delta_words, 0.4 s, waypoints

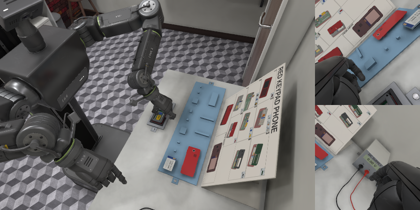R -170 521 187, 0 100 0, 93 0 -37, 61, tips 13 -11 103, 13 89 104, 5 37 63, -9 34 56, -18 33 50. L -26 714 496, -1 100 1, -91 -1 40, 32, tips 13 -9 93, 13 -70 93, 6 -37 62, -8 -34 56, -18 -32 51. Camera 760, -6 78 62, 100 7 0

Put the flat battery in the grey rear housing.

R right 0 open 1t500500500i500500500m500500500r500500500l500500500 L right 11 down 6 near 129 tipaway 0 close 3t500496497i500502498m500500500r500500500l500499499
